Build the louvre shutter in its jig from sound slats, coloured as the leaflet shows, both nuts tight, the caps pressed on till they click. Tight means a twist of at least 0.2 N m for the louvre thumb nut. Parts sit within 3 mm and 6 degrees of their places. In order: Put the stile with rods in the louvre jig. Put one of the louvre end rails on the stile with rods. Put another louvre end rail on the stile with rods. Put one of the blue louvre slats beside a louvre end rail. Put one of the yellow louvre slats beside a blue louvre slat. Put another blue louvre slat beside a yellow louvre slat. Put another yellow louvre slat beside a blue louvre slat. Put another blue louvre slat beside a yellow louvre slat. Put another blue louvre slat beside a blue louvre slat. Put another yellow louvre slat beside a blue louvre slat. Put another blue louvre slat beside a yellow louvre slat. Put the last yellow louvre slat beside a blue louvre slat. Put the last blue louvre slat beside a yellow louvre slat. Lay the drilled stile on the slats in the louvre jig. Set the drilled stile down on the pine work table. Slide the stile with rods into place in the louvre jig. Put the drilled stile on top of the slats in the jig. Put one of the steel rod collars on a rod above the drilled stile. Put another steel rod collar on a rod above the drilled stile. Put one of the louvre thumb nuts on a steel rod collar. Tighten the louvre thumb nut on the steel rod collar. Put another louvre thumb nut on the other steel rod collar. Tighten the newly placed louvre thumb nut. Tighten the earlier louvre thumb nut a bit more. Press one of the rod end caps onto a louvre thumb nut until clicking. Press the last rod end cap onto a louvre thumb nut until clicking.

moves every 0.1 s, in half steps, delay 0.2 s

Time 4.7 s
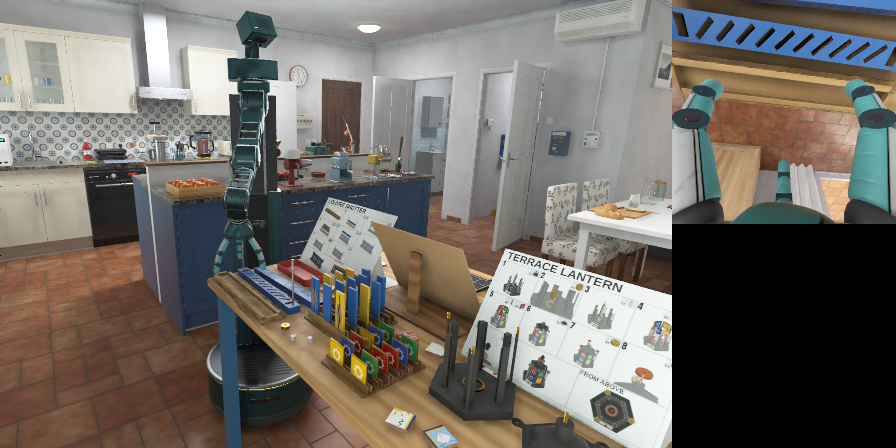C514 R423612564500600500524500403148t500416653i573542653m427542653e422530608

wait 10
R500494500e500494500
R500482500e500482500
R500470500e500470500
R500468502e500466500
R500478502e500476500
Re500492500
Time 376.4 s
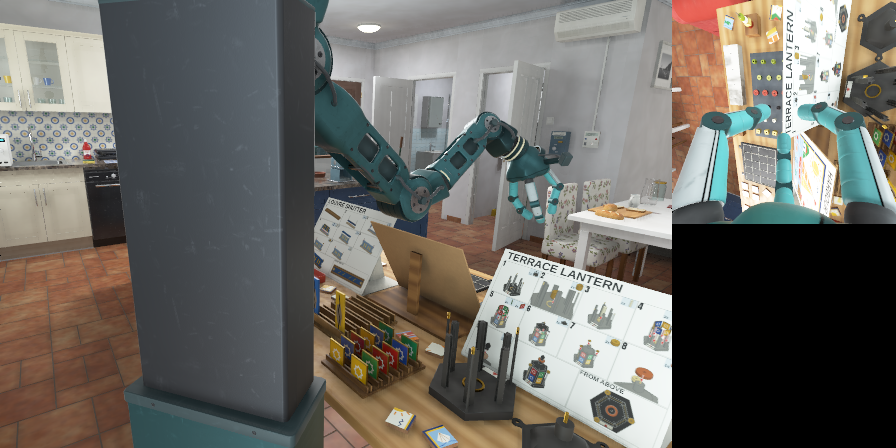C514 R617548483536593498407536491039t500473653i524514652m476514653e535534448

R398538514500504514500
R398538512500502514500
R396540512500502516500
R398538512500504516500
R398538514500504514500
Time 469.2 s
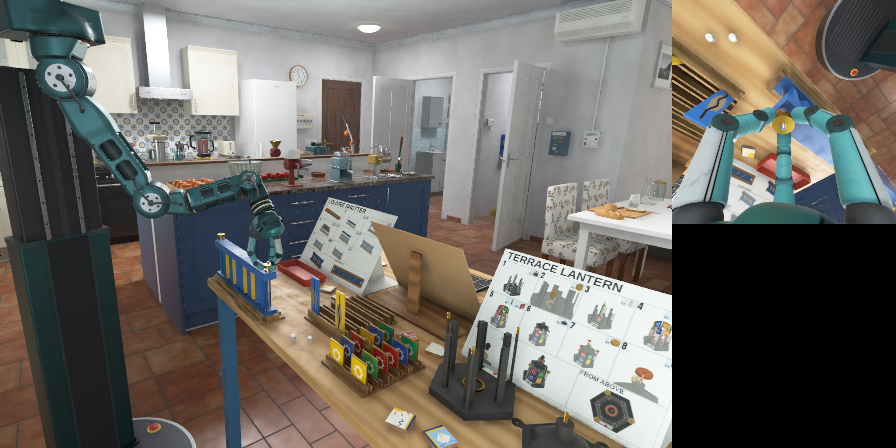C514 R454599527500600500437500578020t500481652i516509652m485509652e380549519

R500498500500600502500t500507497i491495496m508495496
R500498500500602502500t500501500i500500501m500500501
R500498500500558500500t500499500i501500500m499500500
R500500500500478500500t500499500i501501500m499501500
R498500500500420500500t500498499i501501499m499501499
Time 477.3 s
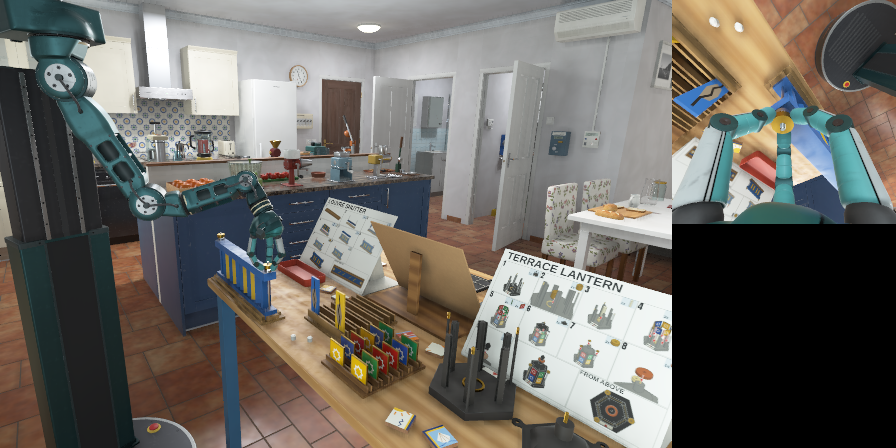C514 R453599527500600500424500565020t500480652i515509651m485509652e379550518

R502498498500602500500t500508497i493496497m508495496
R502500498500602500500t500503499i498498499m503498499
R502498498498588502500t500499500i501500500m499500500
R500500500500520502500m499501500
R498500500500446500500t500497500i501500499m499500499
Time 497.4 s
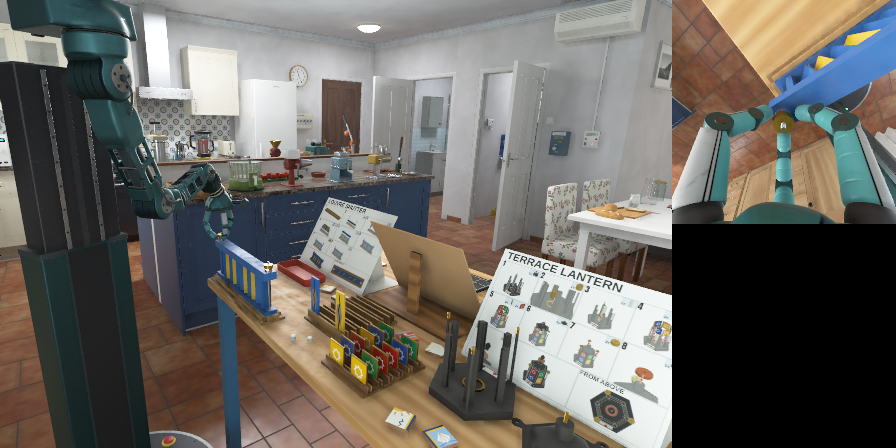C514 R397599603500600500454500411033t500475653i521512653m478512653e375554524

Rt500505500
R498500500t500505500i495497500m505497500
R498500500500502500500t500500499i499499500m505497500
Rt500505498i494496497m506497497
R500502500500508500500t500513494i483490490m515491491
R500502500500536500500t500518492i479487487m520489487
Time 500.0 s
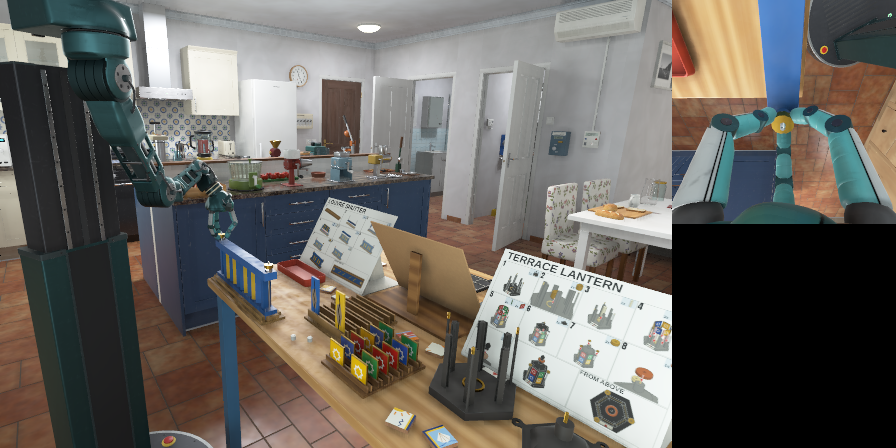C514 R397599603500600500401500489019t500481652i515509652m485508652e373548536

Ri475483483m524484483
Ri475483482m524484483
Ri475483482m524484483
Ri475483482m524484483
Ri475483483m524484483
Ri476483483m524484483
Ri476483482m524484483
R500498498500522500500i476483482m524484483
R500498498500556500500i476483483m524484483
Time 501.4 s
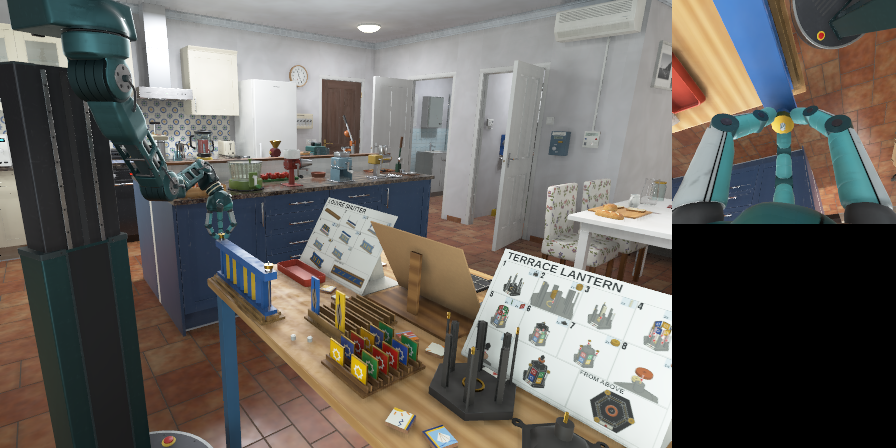C514 R397599603500600500402500522019t500481652i515509652m485509652e373544541

R500498498i476482483m524483483
R500498498500506500500i476482483m524483483
R500498498500536500500i476482483m524483483
R500498500500564500500i476482483m524483483
R502498500498552500500i476482483m524483483
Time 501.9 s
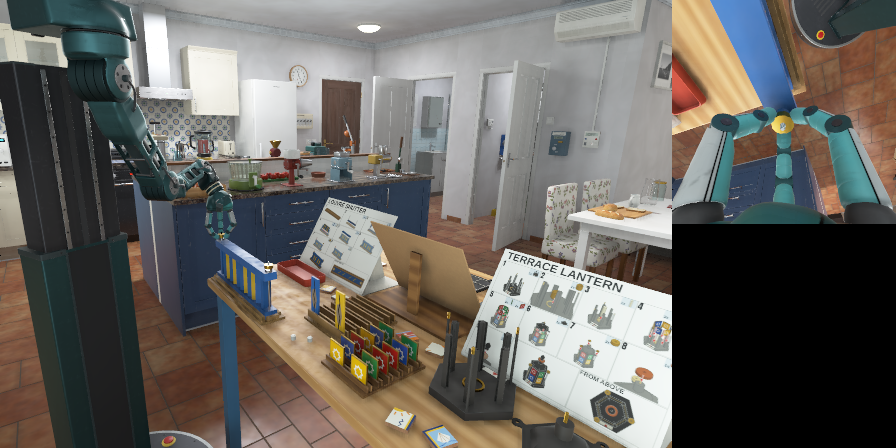C514 R397599603500600500403500525019t500481652i515509652m485509652e373543543

Ri476482483m524483483
R500496498500504500500i476482483m523483483
Ri476482483m523483483
Rt500523487i476482482m523483483
Rt500522488i477483484m523484484
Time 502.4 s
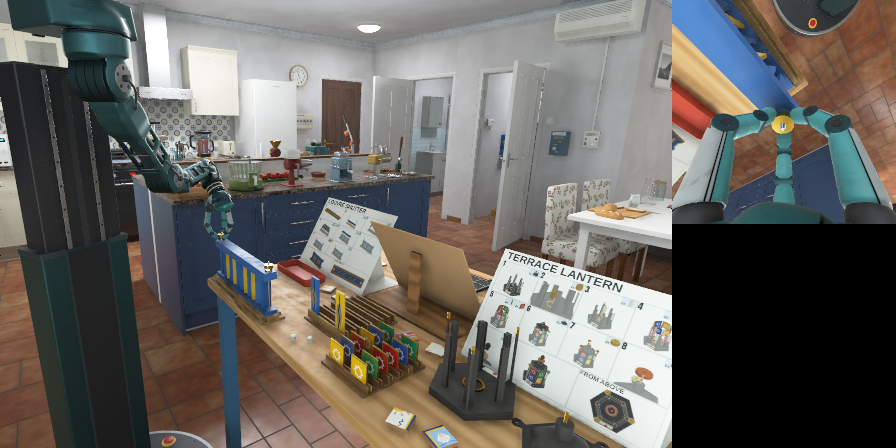C514 R397599603500600500414500552019t500481652i515509652m485509652e374540547

Rt500511495i489491493m511491493
R500498498t500499500i500500501m500500501
R500498498500472500500i501500500m499500500
R500498498500428502500t500501500i499500500m501500500
R500500498500398502500t500501500i499500499m500500499
R500500498502388500500t500499499i500500499m499500499
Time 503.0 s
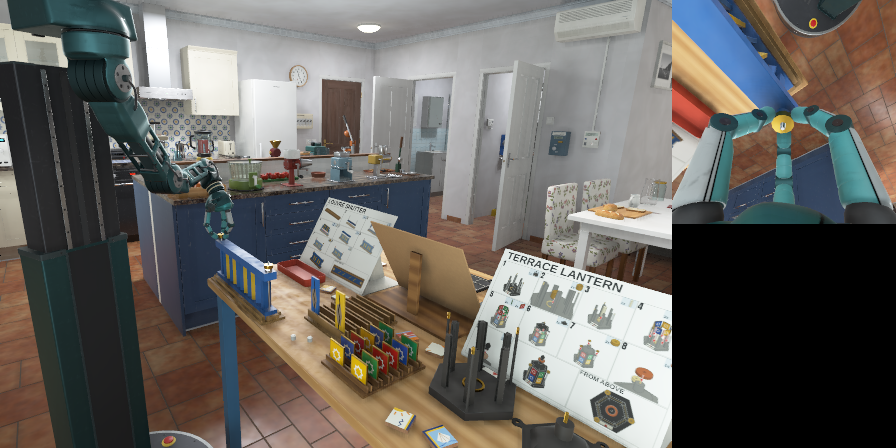C514 R397599603500600500408500539023t500479653i517510653m483510653e374543543

R498500498502386500500t500497499i502501499m498501499
R500502498500386500500i502501499m498501499
R500502500500388500500
R500500500502388500500t500501500i502501500
R502498500504416500500t500501500m499501500
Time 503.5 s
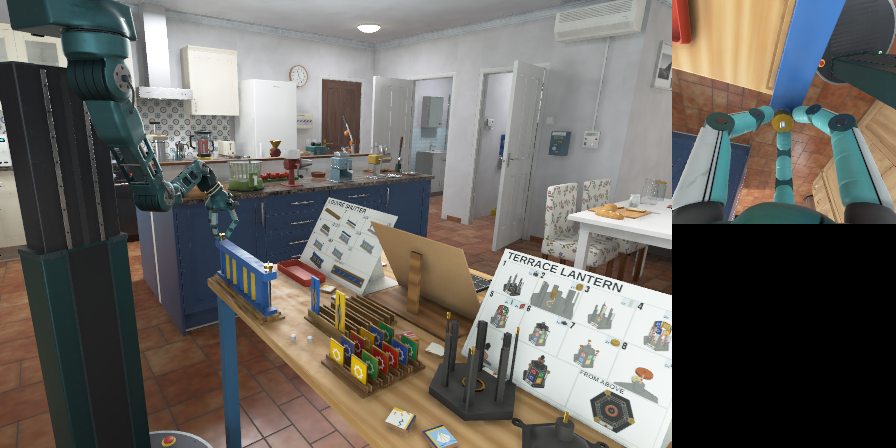C514 R397599603500600499418499442028t500476652i519511652m481511652e374552528

R502500500502460500500m499501501
R500502498500490500500t500499501
hold
hold
hold
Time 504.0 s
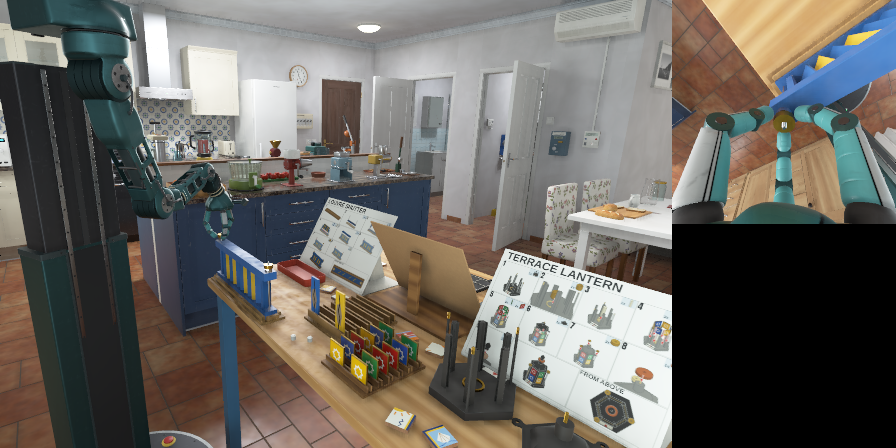C514 R397599603500600500455500411030t500476652i520512652m480512652e375554524

hold
hold
R498502500
hold
hold
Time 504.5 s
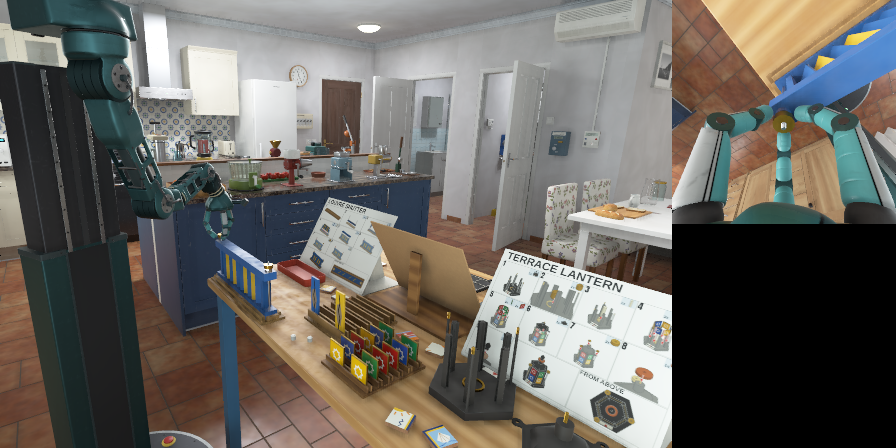C514 R397599603500600500454500411031t500476653i520512652m480512653e375554524

Rt500502500m501500500
Rt500506500i496498501m505497500
R502498500
Rt500506500i496498500m505497500
R500498500500502500500t500501499i499499499m505497500
Rt500506497i492495496m507496497
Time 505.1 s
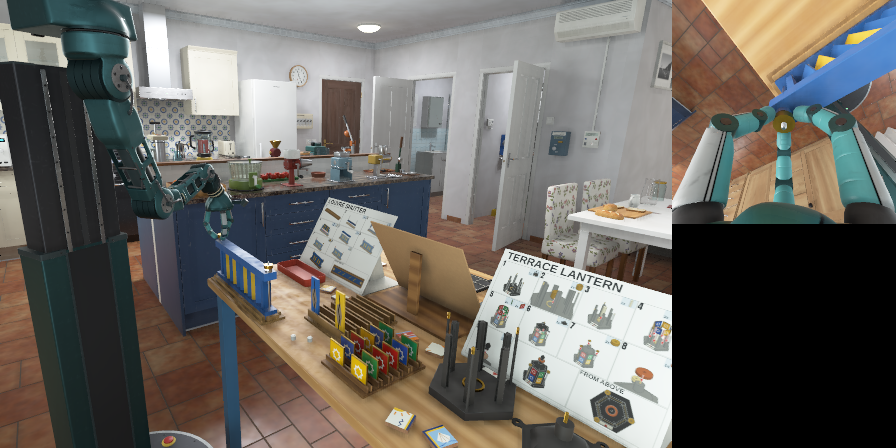C514 R397599603500600500454500411024t500480653i518511653m483510653e375554524

R500500498500506500500t500515493i481489490m517490490
R500500498500536500500t500519491i478487487m520489487
R500498500500564500500t500518491i480488488
R500498500500550498500t500519491i480488488m520488487
R500498500500520498500t500521489i477487486m522487485
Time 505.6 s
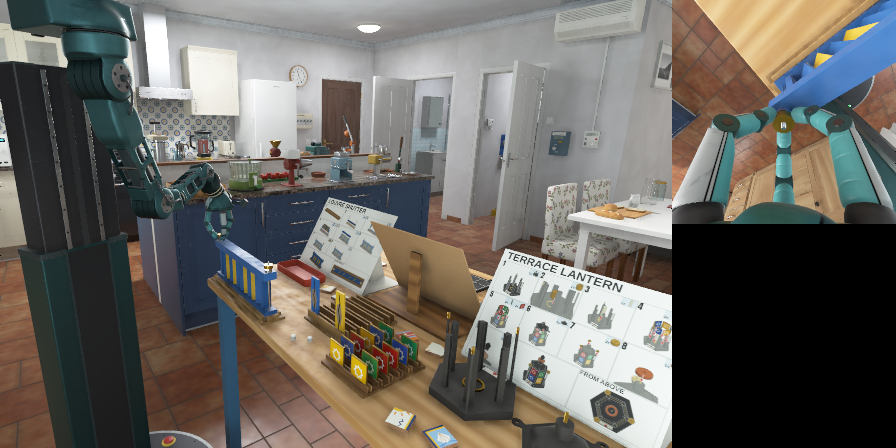C514 R397599603500600500439500420020t500481653i516509652m485508652e374553526

R500498500500504500500t500523487i475485483m525485482
Rt500524487i474484482m526485481
R502498500500508500500i474484482
R500498500500538500500i474484482
R500498498500564500500
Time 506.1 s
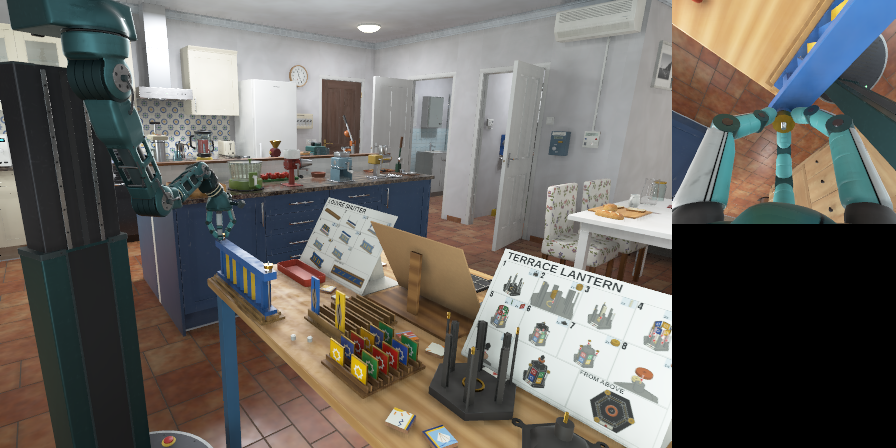C514 R397599603500600500428500431019t500481653i516509652m486508652e374553527

R500498498500550500500
R500498500500522500500
hold
hold
hold
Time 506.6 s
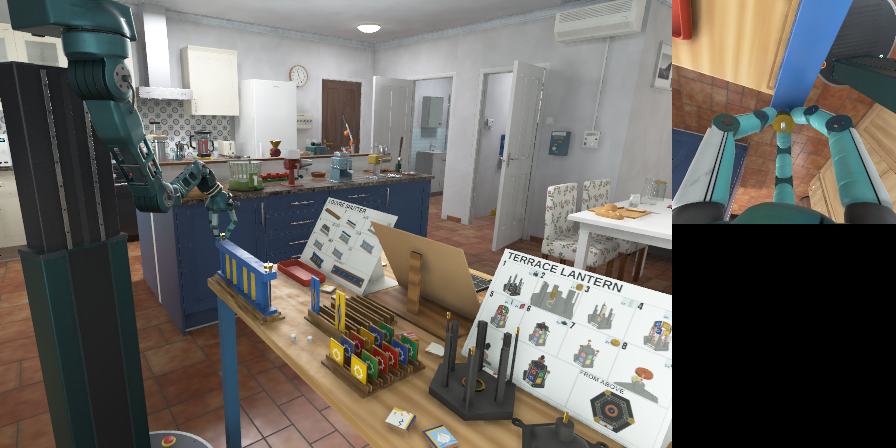C514 R397599603500600500409500458019t500481653i516509652m486508652e373551531

hold
R500496498i475484482m525484481
Ri475484482m525484481
Ri475484482m525484481
Ri475484482m525484481
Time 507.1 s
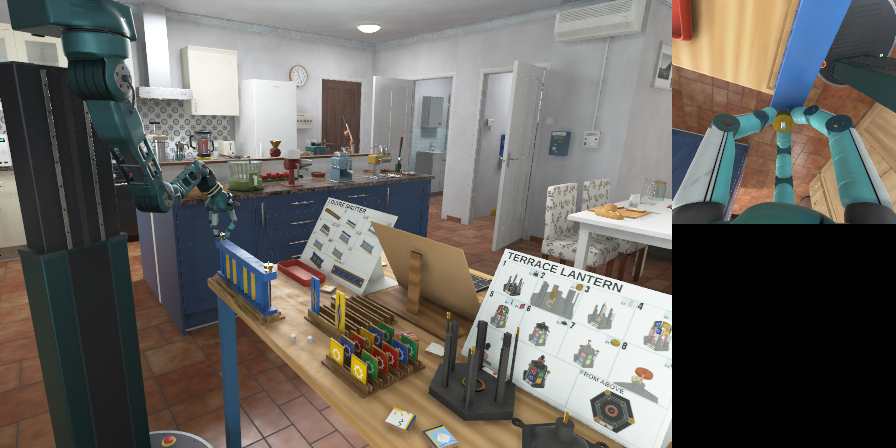C514 R397599603500600500409500458019t500481653i516509652m486508652e373551531

Ri475484483m525484481
Ri475484483m525484481
R500496500500520500500i475484483m525484481
R500498500500554500500i475484483m525484481
R500498500500562500500i475484483m525484481
R500498498498538500500i475483483m525484482
Rt500522488i473482482m524484482
R500496498500502500500i472482481m523484483
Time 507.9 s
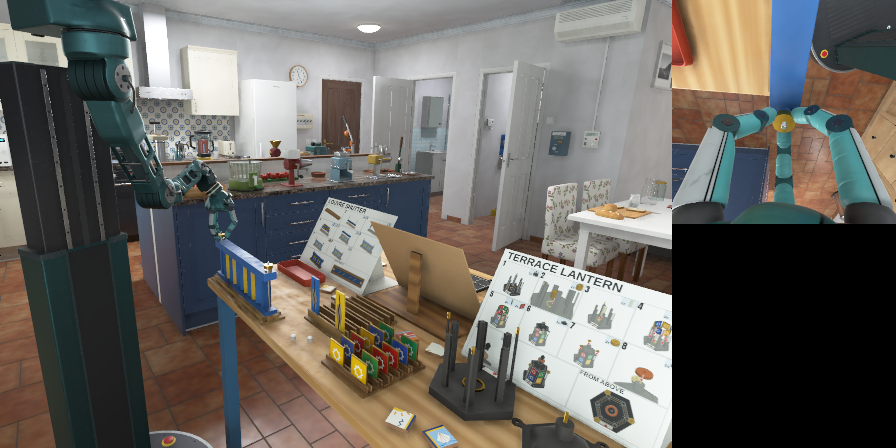C514 R397599603500600500401500487018t500484652i518510653m487508651e373548536

Ri472481481m524485483
R500498498500520500500i472481481m524485483
R500498498500556500500i472481481m524485483
R500498498500562498500t500520489i472481481m524485483
R500498500500536498500i471481480
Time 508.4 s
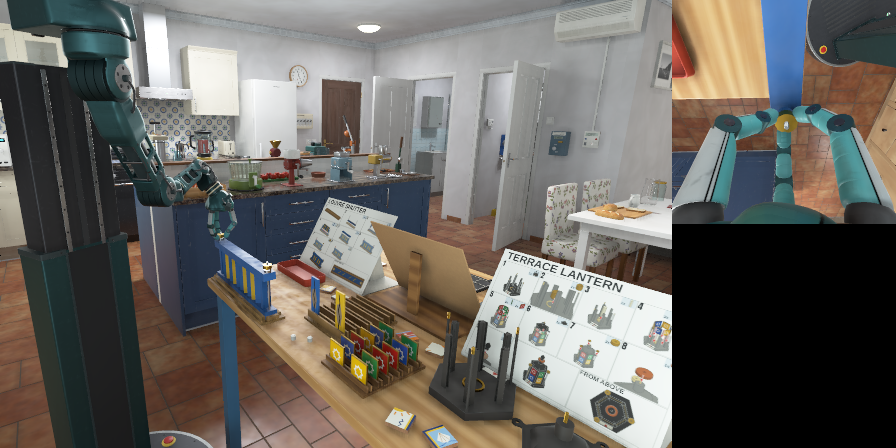C514 R397599603500600500400500498018t500485652i518511653m487508651e373546539

R500498500500512500500i471481480
Ri470481480
Ri470481480
R498498500500522500500t500518490i470481480
R500498500500558500500i470481480m525487483
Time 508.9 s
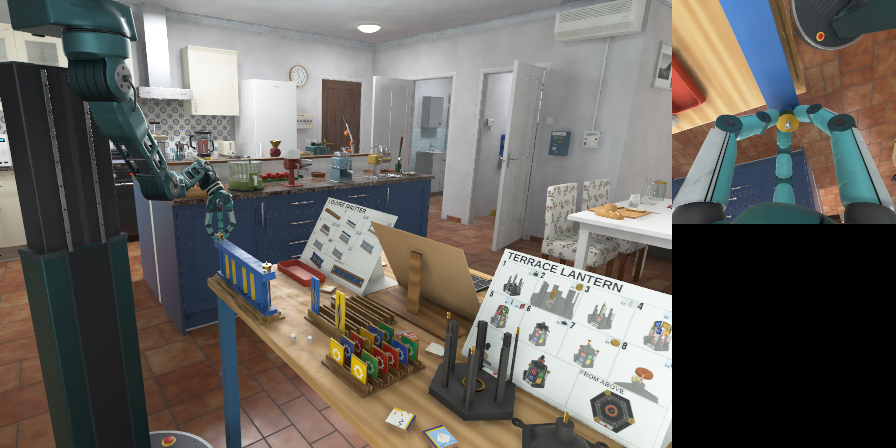C514 R397599603500600500402500521018t500485651i519511653m487508651e373544541

R500498500500564500500i470481479m525487483
R500498502500538498500i470481479m525487483
Ri470481479m525488483
Rt501518490i469480479m525488484
Rt501518490i469480479m525489484
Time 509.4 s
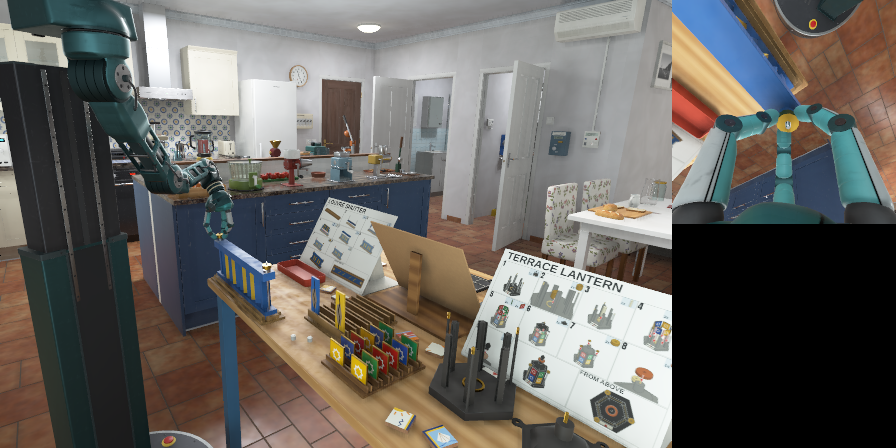C514 R397599603501600500414501551019t500485652i520511653m487508651e374540546

Rt500509495i483489491m513494493
Rt500501500i499500500m501500500
R498498502500478502500t500499500i501500500m499500500
R498498500500434502500t500499500i501500500m499501500
R498500498500400500500i499499499
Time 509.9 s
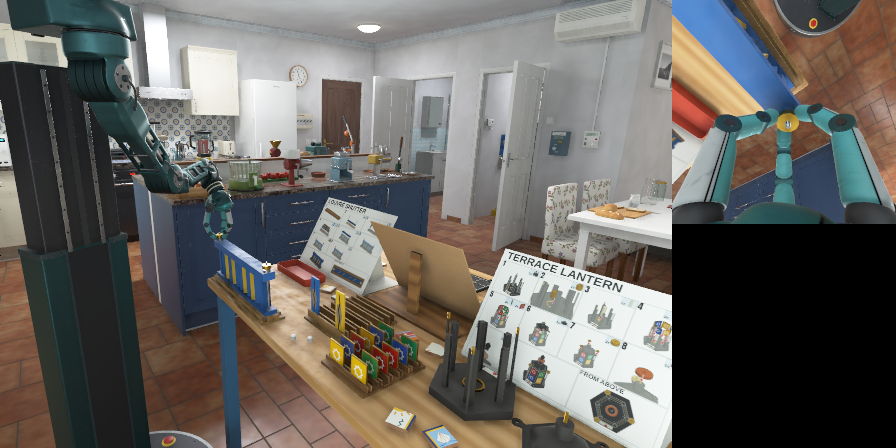C514 R397599603500600500413500550021t500484652i521512654m486508652e374541546

R498500496502390500500t500500499i500500499
R498500496502388500500t500496499i503502499m497502499
R500502498500386500500i504502500m497502499
R502502498500386498500t500497499i502501500m497502499
R502502498502386500500m499501500
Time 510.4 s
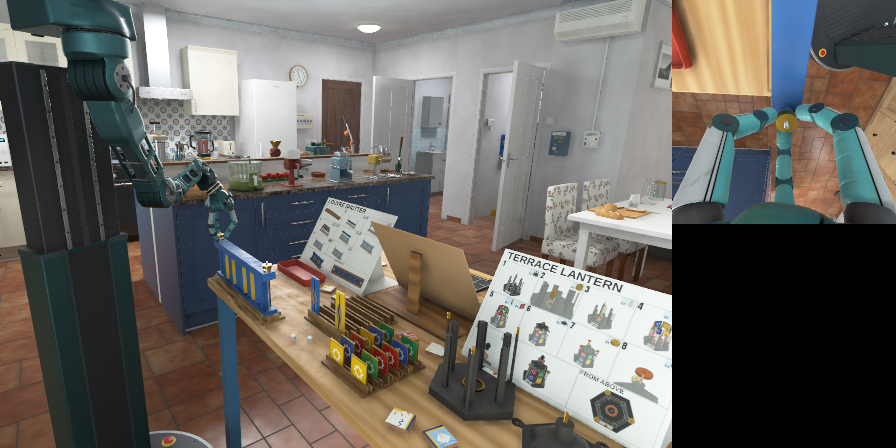C514 R397598603499600500407499463028t500479652i523513653m483510651e373551531

R502500500502412500500t500501500i499499500
R500498502504456500500t500500501i498499500m500500501
R500500500502488500500
Rt500499501i498499500m499501501
Rt500499501
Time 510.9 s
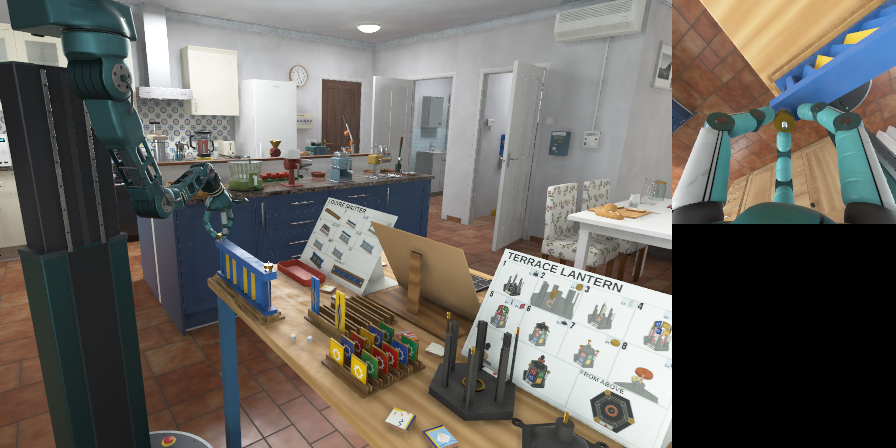C514 R397598603500600500455500411030t500478652i523513653m481511651e375554524

Rt500499500i498499499
Rt500499500
R500502498
hold
Rm499501500
hold
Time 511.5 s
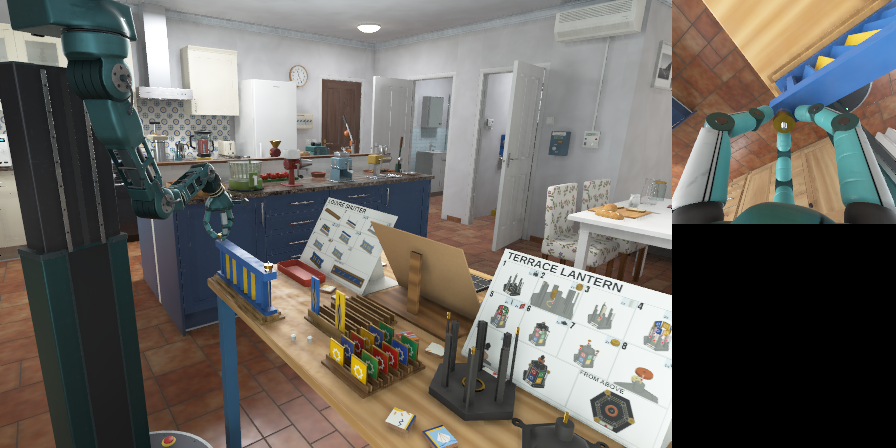C514 R397599603500600500454500411031t500476652i521512652m480512652e375554524

hold
R498500500t500505500i496498500m504498500
hold
Rt500505500i496498500
Rt500499500i496497500m504498500
R500500500500502500500i500500499
R500500500500508500500t500503499i498499499m501500500
R500500500500538500500t500512496i488493494m511494494
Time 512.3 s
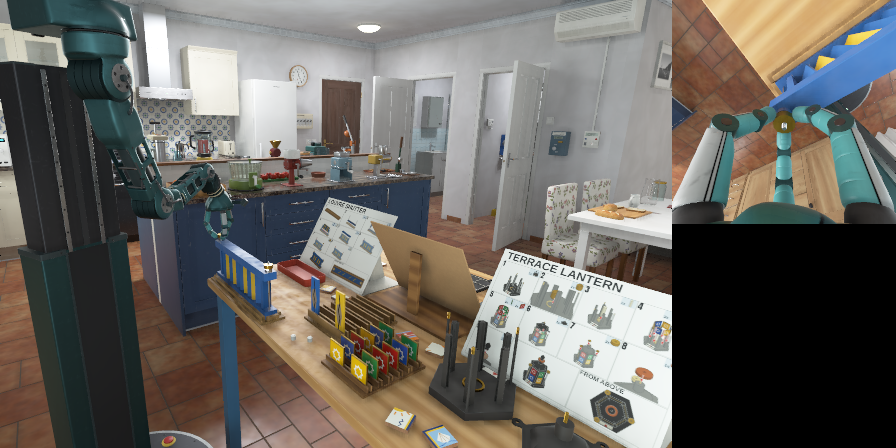C514 R397599603500600500454500411024t500479653i518510653m483510653e375554524

R500500500500564500500t500518492i479488488m519489488
R498500500500550500500m520489488
Rt500518491i478487486m522488486
R500498500t500521489i476487485m523487485
Rt500523487i474485483m525486483
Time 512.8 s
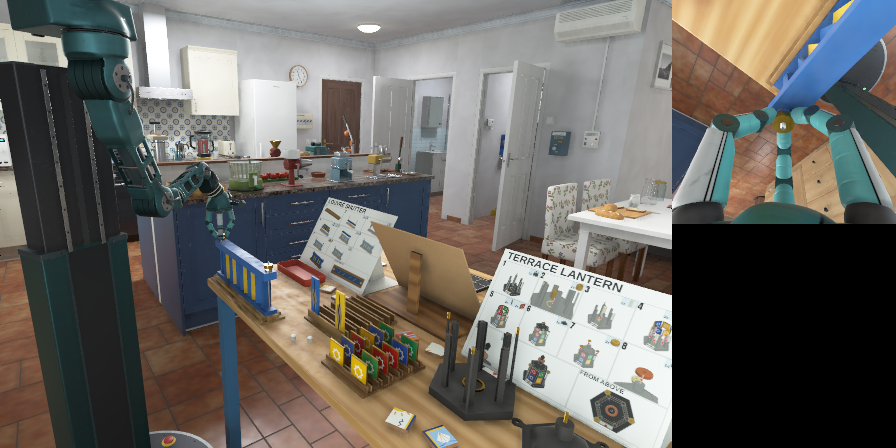C514 R397599603500600500428500431020t500481653i516509652m485508651e374553526

hold
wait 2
R500496502
hold
hold
R500498500500538500500
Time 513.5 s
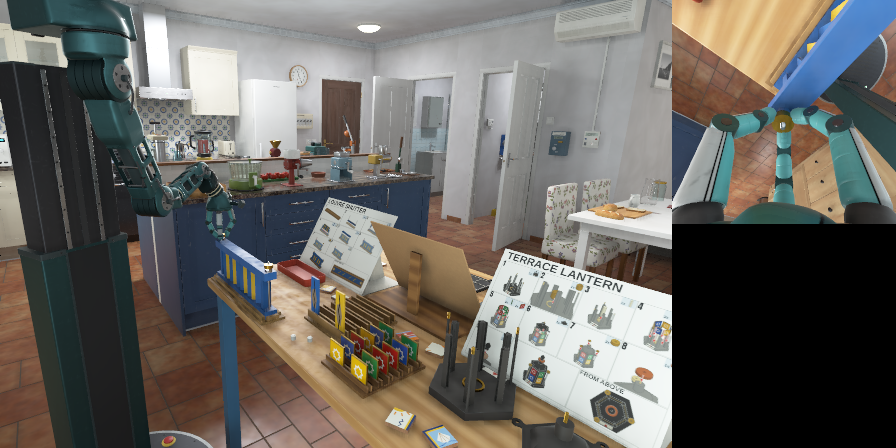C514 R397599603500600500428500431019t500481652i515509652m486508651e374553527

R500496500500568500500
R500498500500556500500
Rt500525487i476486484m522486484
Ri473485482m523486484
hold
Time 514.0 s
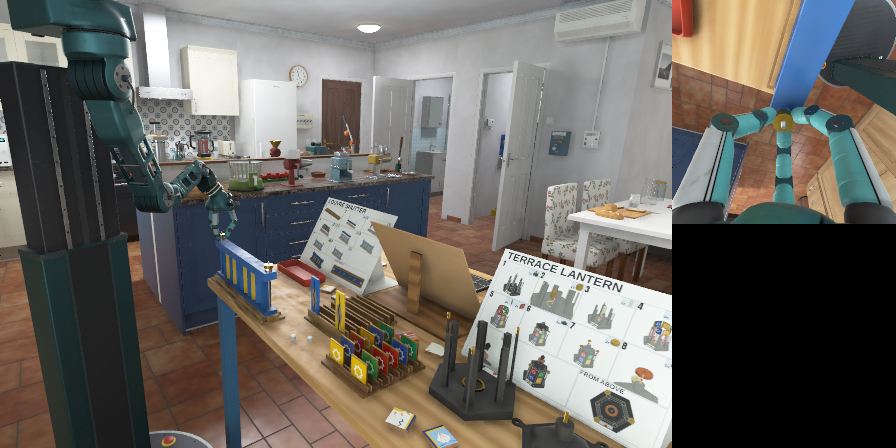C514 R397599604500600500410500457019t500481652i517510652m487508651e373551531

R500498498500508500500
R500498498500538500500
R500498498500564498500
R500498498500552498500
hold
